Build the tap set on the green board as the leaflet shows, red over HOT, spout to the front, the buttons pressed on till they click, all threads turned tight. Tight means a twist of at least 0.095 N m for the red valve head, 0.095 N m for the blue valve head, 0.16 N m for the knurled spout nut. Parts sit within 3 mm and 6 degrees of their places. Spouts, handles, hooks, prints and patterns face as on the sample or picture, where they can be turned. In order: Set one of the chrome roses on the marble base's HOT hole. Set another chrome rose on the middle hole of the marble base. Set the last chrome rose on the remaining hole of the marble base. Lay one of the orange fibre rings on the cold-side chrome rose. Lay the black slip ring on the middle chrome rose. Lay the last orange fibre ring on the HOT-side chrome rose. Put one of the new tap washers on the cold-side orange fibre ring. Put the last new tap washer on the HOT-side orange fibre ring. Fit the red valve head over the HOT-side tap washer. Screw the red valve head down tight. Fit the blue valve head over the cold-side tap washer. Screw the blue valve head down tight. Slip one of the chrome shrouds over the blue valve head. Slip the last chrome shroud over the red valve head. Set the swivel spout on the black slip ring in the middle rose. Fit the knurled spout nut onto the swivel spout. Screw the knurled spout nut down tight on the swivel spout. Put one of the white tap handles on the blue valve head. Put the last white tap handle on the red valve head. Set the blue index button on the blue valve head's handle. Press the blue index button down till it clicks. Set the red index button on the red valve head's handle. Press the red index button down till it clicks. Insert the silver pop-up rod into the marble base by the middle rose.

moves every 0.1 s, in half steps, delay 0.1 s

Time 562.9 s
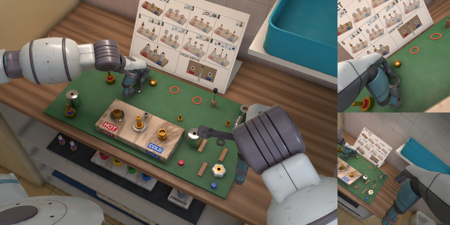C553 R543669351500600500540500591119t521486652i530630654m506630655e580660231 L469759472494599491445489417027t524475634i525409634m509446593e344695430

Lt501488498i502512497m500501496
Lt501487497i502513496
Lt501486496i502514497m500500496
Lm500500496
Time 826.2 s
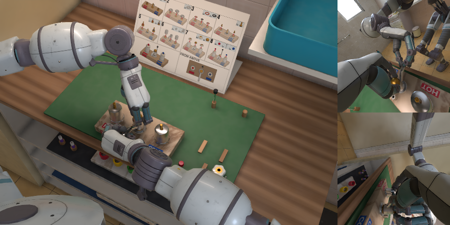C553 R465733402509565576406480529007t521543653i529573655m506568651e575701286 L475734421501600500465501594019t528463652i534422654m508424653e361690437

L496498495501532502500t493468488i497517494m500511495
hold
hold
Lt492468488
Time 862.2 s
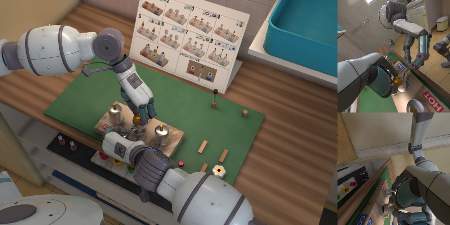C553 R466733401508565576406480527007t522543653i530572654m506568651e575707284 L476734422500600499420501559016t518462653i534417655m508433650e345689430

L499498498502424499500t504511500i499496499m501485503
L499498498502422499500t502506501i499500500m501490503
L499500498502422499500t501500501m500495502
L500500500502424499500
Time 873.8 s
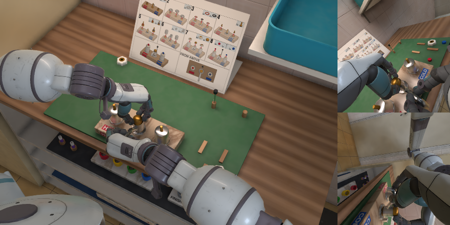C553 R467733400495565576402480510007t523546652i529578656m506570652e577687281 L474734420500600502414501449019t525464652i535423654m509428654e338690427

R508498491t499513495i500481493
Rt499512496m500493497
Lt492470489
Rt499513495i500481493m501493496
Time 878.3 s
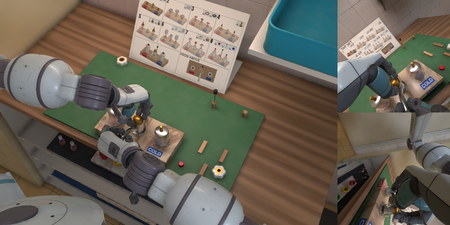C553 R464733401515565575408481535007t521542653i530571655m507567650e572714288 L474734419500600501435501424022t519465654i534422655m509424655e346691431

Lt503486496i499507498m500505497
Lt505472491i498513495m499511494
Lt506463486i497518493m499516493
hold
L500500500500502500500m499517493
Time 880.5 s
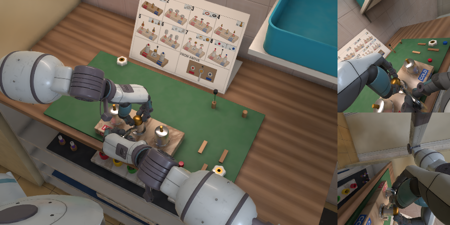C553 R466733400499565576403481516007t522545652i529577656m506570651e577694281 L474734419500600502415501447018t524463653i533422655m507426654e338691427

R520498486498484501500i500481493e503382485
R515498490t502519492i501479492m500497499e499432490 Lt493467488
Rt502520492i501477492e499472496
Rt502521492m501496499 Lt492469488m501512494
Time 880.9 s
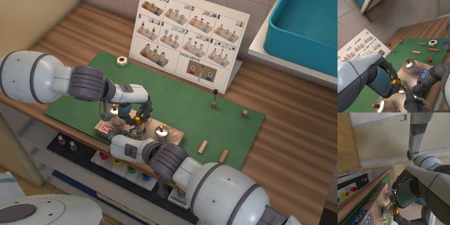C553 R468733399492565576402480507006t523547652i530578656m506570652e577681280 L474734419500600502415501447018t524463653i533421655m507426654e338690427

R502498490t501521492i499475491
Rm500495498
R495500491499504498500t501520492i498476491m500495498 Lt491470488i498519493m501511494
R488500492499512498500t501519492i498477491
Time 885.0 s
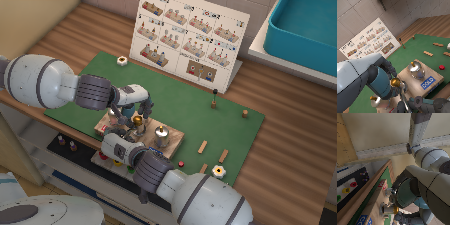C553 R465733399508565575406480527006t522546652i529576655m506570653e575709283 L474734419500600502435501424033t520468653i533414655m509414654e346692431

L502500496t501501500i500510500m500510500
Li500506500m500505500
Lt502502500m500505500
Lt503491498i499505498m499504498
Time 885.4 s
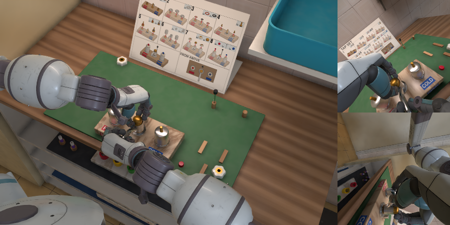C553 R465733399508565575406480527006t522546652i529576655m506570653e575709283 L475734419500600502435501424024t519467653i534423655m509424655e346692431

Lt504477494i499511496m499509496
Lt505465488i498516494m499514493
Lt505464487i497517494m499515493
Rt505520492m500495497 Lt506465487i497517494m499516493
hold
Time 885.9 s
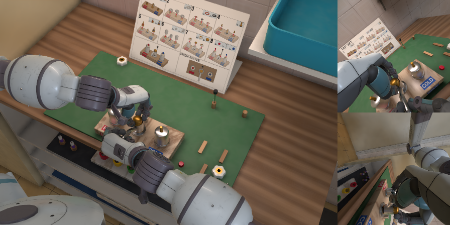C553 R465733399508565575406480527006t522546652i529576655m506570653e575709283 L474734419500600502435501424019t519464652i534424654m509424654e346692431

L502498499498508501500t506469489i497516494m499515493
L502498499498520501500t506466488i497517494m499516493
Rt505522491i500484494m501495497 L502498499500528500500m499516492
L500498497499532498500t505465487
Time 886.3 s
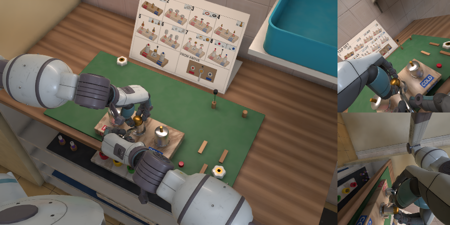C553 R465733399508565575406480527006t523546652i530576655m506570652e575709283 L474734419499600502427501432019t521464653i534424654m508425654e343692430

Rt505523491i499483494m501494497 L500498497499530498500i497518494
Rt505524490 L503498497499528498500
Ri499482494 L503498497500520500500
Lt500466487i496519493m500514493
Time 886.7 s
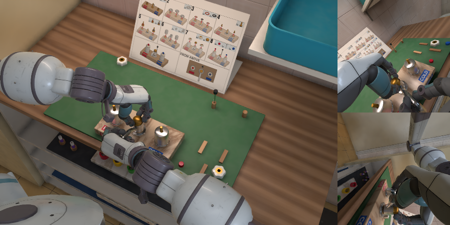C553 R465733399508565576406480527006t523546652i529576655m506570652e575709283 L474734419500600502416501446018t525464653i535423655m508426654e339691427

hold
Rt505523491i500483494 Lt498466487
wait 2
R501498492500492500500t505522491i499484494 L502498496499498498500t497466487
R508498488500482500500 L502498496499494498500
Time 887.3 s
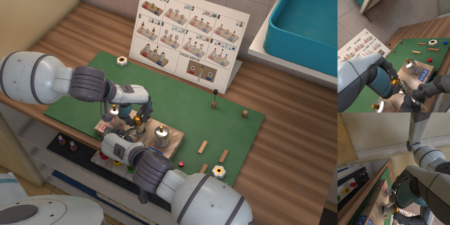C553 R465733399507565576405480525006t523546652i530576656m506570652e575707283 L474734419500600502416501446019t524464653i534423655m508426654e339691427

R514498486498476501500t505521492 L502498496500494500500
R518498485498474501500t504521492i500482494 Lt496466487
R516498484498478501500i500479493m500492496 L502498499
R517498486498482501500
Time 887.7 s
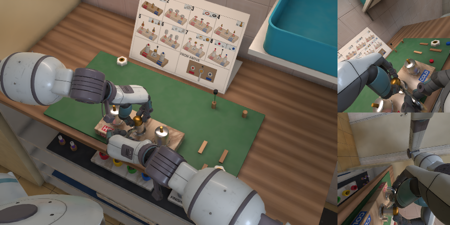C553 R467733399494565576402480509006t525549651i529580656m506571653e578688280 L474734419500600502418501443019t524464653i534423655m508426654e339691428

R517498486497484500500t500517493i500476491m500495498e498422491
R518498487499486498500e506488482 Lt495466487m500513494
R522498486497482500500
R522498486498480501500
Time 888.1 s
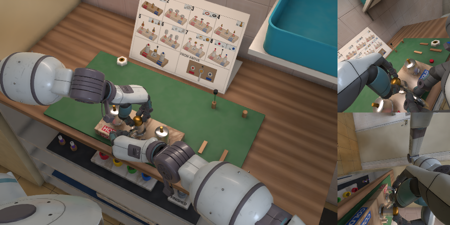C553 R469733398487565575402481499005t525550651i529581656m506571653e578684278 L474734419500600502418502443018t524464653i534422655m508427654e339691428

R518498487 Lt493467488m500512494
Rt500517493i500474491
Rt500518493i500474491
Rt500519492 Lt501471489m500509495
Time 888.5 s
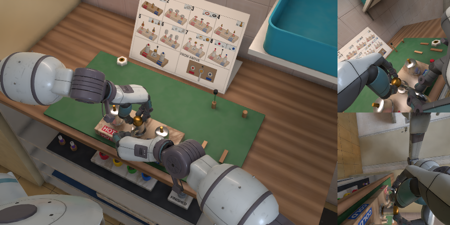C553 R471733398483565574402480494005t524550651i529580656m506571653e579693276 L474734419500600502418502443015t514461652i534423655m509428653e339691428

Lt503478493i497517494m500507497
Ri500477492 Lt510486497i497517494m500504498
Lt511487497i497516494
L500498497500500500500t512487497m500503498
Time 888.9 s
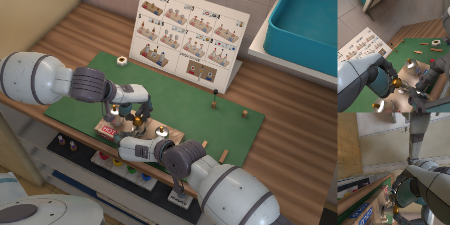C553 R472733397483565574402480494005t524549651i530579656m506571653e579693275 L474734420500600502418502443009t509456650i534424655m509430653e339691428

hold
Lt512486496
Lt513485496m500501500
L499498498500500500500
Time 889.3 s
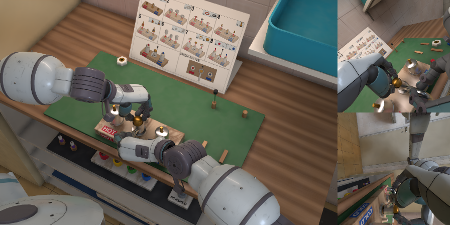C553 R472733397483565574402480494005t524548651i530578656m506571653e579693275 L474734420500600502418502443009t510457650i534424655m509432651e339691427

hold
Lt514484496i497517494
hold
hold
Lt515485496m499502498
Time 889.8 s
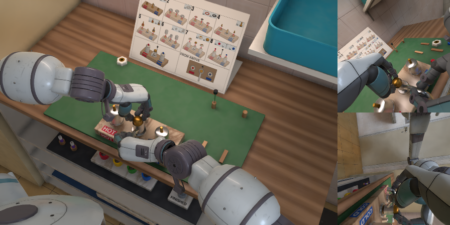C553 R472733397483565574402480494005t524548651i530577656m506571653e579693275 L474734420500600502418502443009t512457651i534424655m509432652e338691427

Rt502521491i499480493
hold
hold
L502500493t510490498i498512496
L504500489498500501500t502498499i499503499
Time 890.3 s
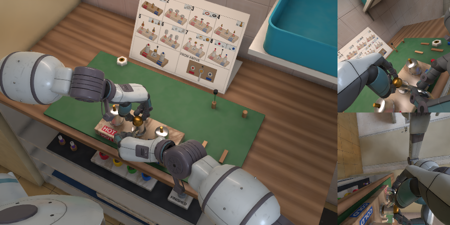C553 R472733397483565574402480494006t524548651i529577656m506570653e579693275 L474734420500600502418502443008t513458651i534423655m508434650e338691427

L502500487t500501500i500499500m500499500
L502500490498496501500
L501498492500488500500t502501501i500499500m500498501
L502500493500480500500t502501500m500498500
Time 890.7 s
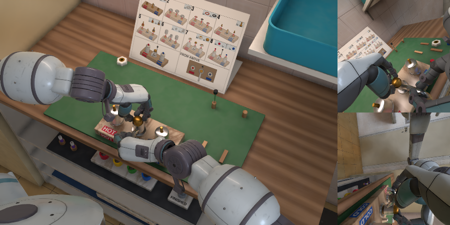C553 R472733397483565574402480494006t524548651i529577656m506570653e579693275 L474734420500600502419501441012t510459651i534421655m508433650e340691428

L502500493500474500500t503504500i500497499m500496500
L503500495500472500500t507509501i500493499m501487502
Rt503522491 L502500496500470500500t511512502i499491499m501480504
L500500497500470500500t512511502i500495500m502479504
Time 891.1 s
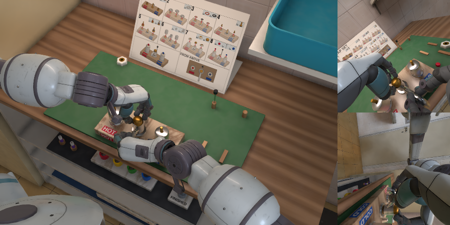C553 R472733397483565574402480494006t524548651i529577656m506570653e579693275 L474734419500600501431501427025t514466652i534417654m508425651e345692431

L500498497500480500500t506505501m501491502
Lt501499501m500500501
L499498498501500502500i500501500
L500500500
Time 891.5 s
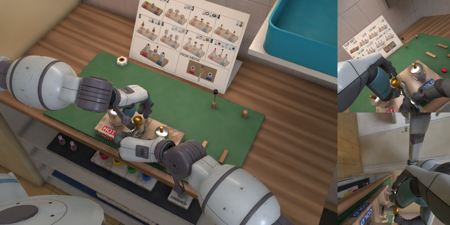C553 R472733397483565574402480494006t524548651i529577656m506570653e579693275 L474734419500600501440501420039t522472653i534413654m509412654e348693432

Lt500498500
L500500497t500495500i500504500m500504500
Lt500492500i500508500m500507500
Lt500489500i500510500m500510500
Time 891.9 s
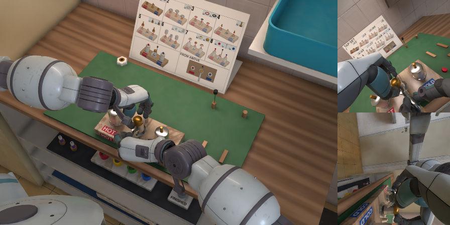C553 R472733397483565574402480494006t524548651i529577656m506570653e579693275 L474734419500600502440501420032t522468654i534416654m509415655e348693432

Lt500499499
Ri500481494m500497499 L502500499500504500500t500492497i499500499m500501498
L502500499500508500500t502479493i498505497m500504496
L500500500500516500500t504466488i498511495m499510494
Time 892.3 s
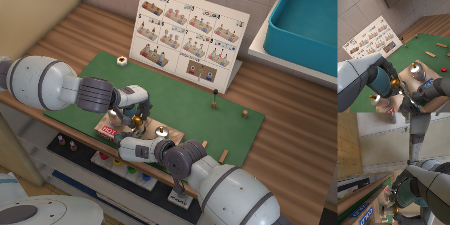C553 R472733397483565574402480494006t524548651i529577656m506570653e579693275 L475734418499600501438501421023t521465653i534422654m509423653e348693432

L500498500500524500500t504466488i498513496m499511495
Rt503521492i500482494 L501496502500528500500t504466488i498514496m499513495
Rt503520492 L501496502499528498500m500514495
Rt503519492i500483494 L501498502500528497500t501467487i498515495
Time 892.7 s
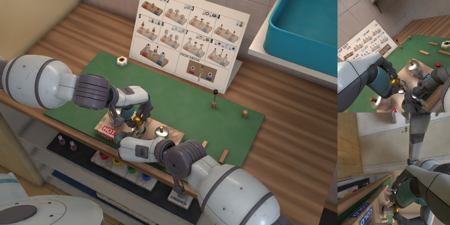C553 R472733397483565574402480494005t524548651i530577656m506570653e579693275 L474734418499600502426500432020t524462653i533421654m508423653e343692429

Rm500498499 L503498500500526497500
L504498499500516500500t498467487
hold
Rt503521492i499482494 Lt495467487m500511494
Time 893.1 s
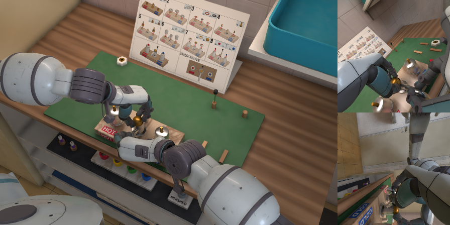C553 R472733397483565574402480494005t525548651i530577656m505570653e579693275 L474734419499600502418501443019t527462653i533421654m508425653e340692428

L503498497499502498500
hold
hold
R509500495498488501500 Lt494467487
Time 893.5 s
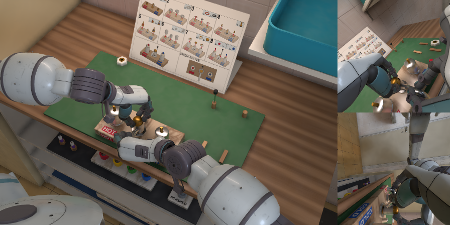C553 R472733397483565574402480494005t525548651i530578656m505570653e579693275 L474734419500600502418501443019t527462653i533421654m508424653e340692428

R519500495498478501500 L502498499499504498500
R526500494498472501500
R525500495500474500500t503517493 Lt493468487
R519500495500484500500t502515494m501497499
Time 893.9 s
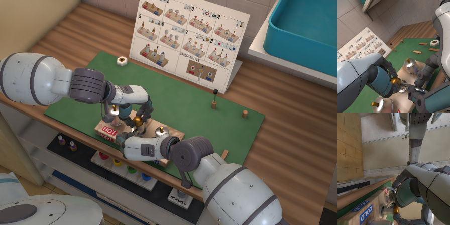C553 R474733397472565570404480480005t525551651i529581657m505571653e578708276 L474734419500600502417501444019t527462653i533420654m508424653e339692428

Rt502514494 Lt491469487i498517494
hold
Lt490469488
hold
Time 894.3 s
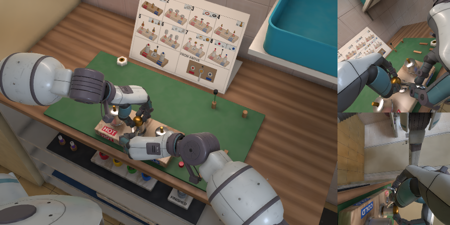C553 R475733397469565569405480476005t525550651i530581657m506572653e577710275 L474734419500600502418501443019t527462653i533420654m508425653e339692428

R503500495t502516493m500496498 L504498499500502500500t489469488
R495498494500508500500e505476496 L504498499500492500500
R488498495500518500500e509452492 L505496496500482500500
R482498494500524500500t502519492i499480493 Lt501471489m500509496
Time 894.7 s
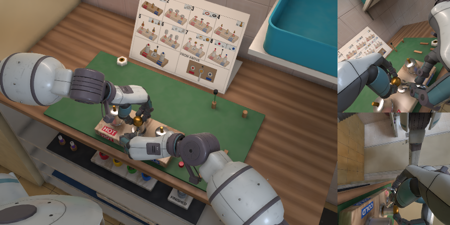C553 R475733397472565571404480481005t525549651i530578656m506571653e578705275 L474734419500600502420501439017t516460652i534421654m508426652e341692428

R478498495500524500500t503521491
R476498497500524500500t503523491 L503496497499510498500t505471489m500510495
R476498499498522501500t504525490i500482494m501497499e492384522 L503496497499520498500
R477498501498520501500t504525489i500482494e490404522 L502496499499522498500t507471489i498515495
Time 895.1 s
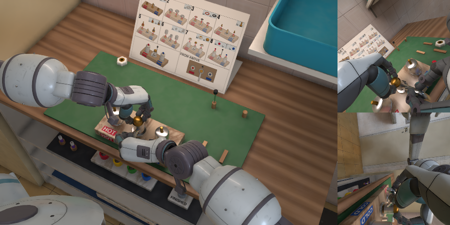C553 R472733397486565575402481499005t524547652i529576655m505570653e579684276 L474734419500600502420501439016t513460651i534422653m508425652e340692428

R477498501500516500500t504524490e491456518 L503496497498520501500
R479498500500514500500e498524513 L503496497498518501500t508471490m500511495
R477498501500516503500e499582514 L503496497499520498500
R474498503500520503500t503523491i499484495e496624517 L502496496499522498500t509471489
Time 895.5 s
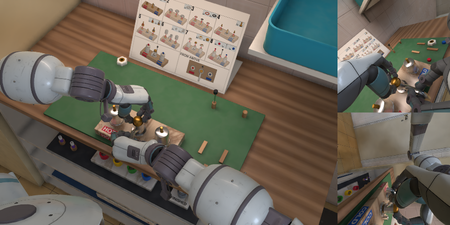C553 R469733397496566575402481511006t525547652i530576655m506570653e578686279 L474734419500600502413501451016t514460652i535422654m508425652e337691427

R473498505501524502500e487630522 L502496496499526498500
R472498508501526502500t504523491i500486495m500498499e478614529 L502496496500526500500
R477496507501518502500t504522491i500487496 L500496494499520498500t509470489
R484496506501508502500i500489496m500499499
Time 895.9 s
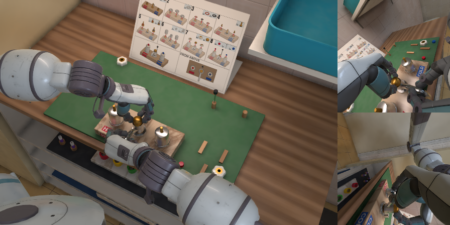C553 R466733398508566575406481527006t524545652i530574655m506569653e575707283 L474734419500600502406501466016t515460652i535422654m508426652e335691425

Rt503522492
L503496495500502500500t510471489i496517494
Rt503523491i499488496
R490498501501500502500 L500496494500504500500
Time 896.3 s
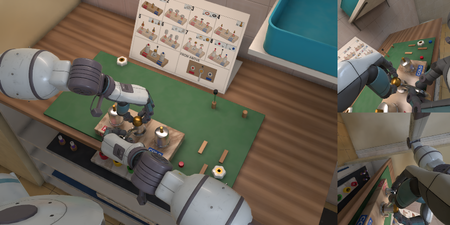C553 R465733399510566575406481529006t525546652i530575655m506569652e575708283 L474734419501600502405501468016t516460652i534422654m508426652e335691425

R486498499501504502500 L500496494498506501500t511470489
R484498500501506502500t504524490i500487496m500499500 L500496494498508501500
R483498501501506502500 L500496494499508498500
R483498501501504502500 L500496494499506498500t512470489
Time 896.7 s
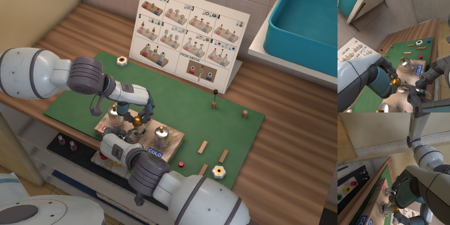C553 R465733399513565575408481533006t524545652i530574655m506569652e574712285 L474734419500600502404500472016t517461652i534421654m508426652e334691425

R486498502
hold
hold
Ri499489496
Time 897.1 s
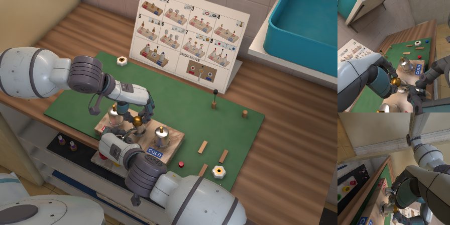C553 R464733399514565575408480534006t524545652i530574655m506569652e573713286 L474734419500600502404501474016t517461652i534421654m508426652e334691425

R489498499500500500500t505523491m500501500 Lt513470489i497518494
R489498499500502500500 L500496494500502500500
R487498500 L500496494500504500500
R486498502501502502500t505524491m500497499 L500496494500506500500
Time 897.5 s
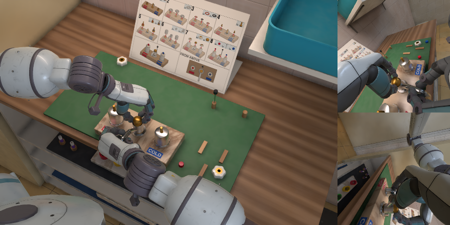C553 R464733399515565574409481536006t524545652i530574655m506570652e572713286 L474734419500600502403501475016t517460652i534421654m508426652e334691425

R486498502501504502500t505525490i499488496 Lt514470489
hold
Ri499489496m500498499
hold
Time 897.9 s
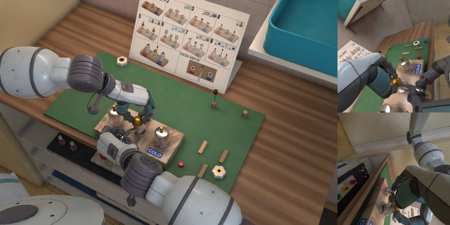C553 R464733399517565574409481538006t524545652i529574655m506569652e572715288 L474734419500600502403501477016t518461652i534421654m509426652e334691425

Rt505524490
R493498498498496501500i500489496m500499499 Lt515469488i497519493
R500498494498486501500
R506498492501478502500t505525490m500498499
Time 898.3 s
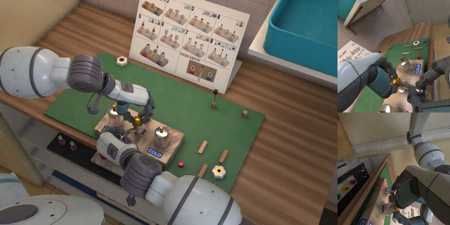C553 R464733399516565574409481536006t525546652i529575655m506569652e573713286 L474734419500600502403501477016t518461652i534421654m509426652e334691425

R504498492501484502500t505526489i499486496 L500498494
Rt504527488i499482494m501495498 Lm499506497
Ri499480494
Rt504525489i500481494 L500496494500500500500
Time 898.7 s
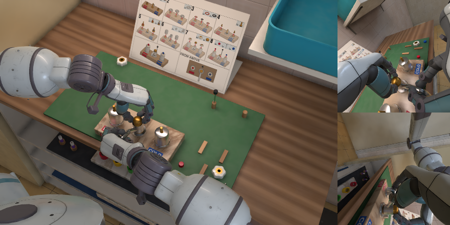C553 R465733399509565575406481528005t525549651i529578656m506571653e574709284 L474734419500600502403501477014t518460652i534420654m508430650e334691425

Rt504524490 Lt516470488i496521492m500504498
Rt503523490i500482494
R496498493498496501500t503522491i500483495m500495498 L502496496500500500500
R504498489498490501500t503521492 L502496496500506500500
R508498485500482500500t503521491 L500496497499510498500
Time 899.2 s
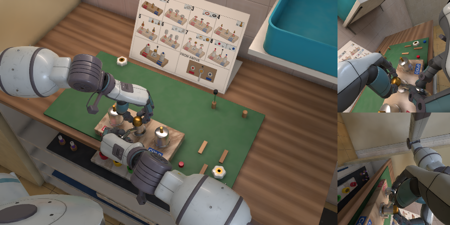C553 R465733399508565575406481527005t525549651i530578656m506571653e575707283 L474734419500600502402501479014t519460652i533420654m508431650e334691425

R511500483500480500500t502520492i499482494
R514498483498482501500t502517493m500495498
R511498485498488501500t497510496i500478492m500496498 Li497523492m500501500
Rt497508497i500477493
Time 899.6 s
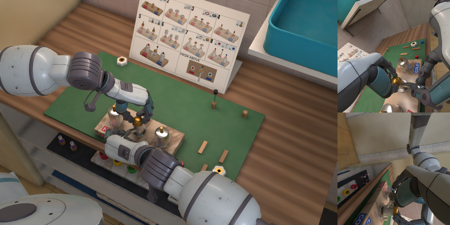C553 R466733398499565576403480516004t527553650i529583657m505572654e577696280 L474734419501600501401501483014t521460652i533419654m508432650e334691424

Rm501496498
Rt497509496i500475492m501495498
R504498486497500500500t498511496i500474492
R498498488497506500500t498512495
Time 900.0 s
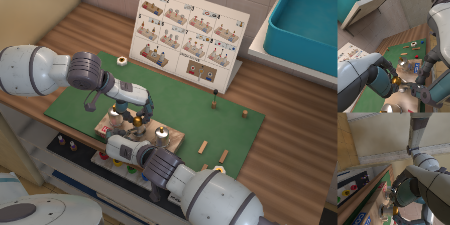C553 R466733399499565576403480516005t526552650i530583657m506572654e577696280 L474734420501600501401502483014t522459652i534419654m508431650e334691424

R492500491500514500500t498513495i499473491m500494497
R489500493500518500500
R489498496500516500500i499476492
R492498496500508500500i500478493m501495498
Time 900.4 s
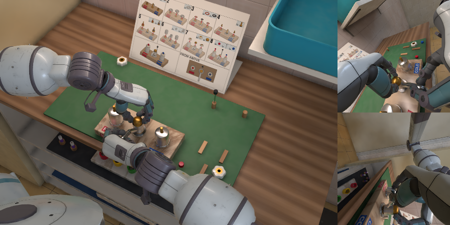C553 R465733399508565575406480527005t525550651i529579656m505571653e575708283 L474734419501600501401501483014t521460652i534419654m508431650e334690424

R495498497500502500500
R496498495 Li496524491
hold
R498498494498496501500 L503498495501494502500
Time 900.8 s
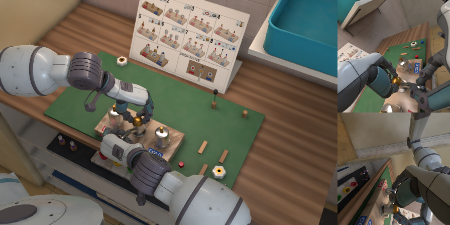C553 R465733399510565575406481529005t525549651i530579656m506571653e575710283 L474734419501600501401501483014t521460652i534419654m508431650e333690424

R505498490498484501500 L502498496501472502500
R514498486500474500500t500515494i500481494 L500498497498450501500m501500500
R520500483500470500500 L502498496500440500500
R523498483498472501500t498512495i500477492e513378476 L503498497500442500500
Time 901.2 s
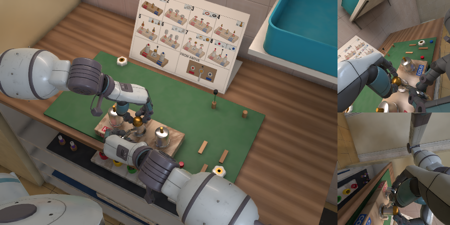C553 R466733398499565576403481515005t526552651i530582657m506572654e577697280 L473734420500600501410501456012t521459652i534420654m508432650e336691426

R518496485498482501500e507410481 L503496495500460500500t513473490i496523491m500503498e528500518
Re506452485 L505496493501480502500
R511498485
Rt497511496
